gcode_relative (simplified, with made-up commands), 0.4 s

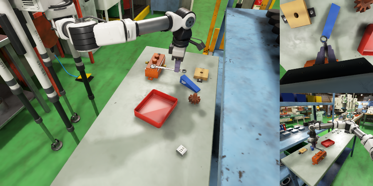R 799 -33 68, 0 -1 -100, -6 -100 1, 12. Base. Camera 820 -701 536, -21 69 -69, 96 26 -4

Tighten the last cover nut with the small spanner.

G91 G1 X-5.9 Y-31.9 Z0.5 A0.0 B0.2 C-13.7 S0.1
M100 (base) 0.0 0.2 0.1
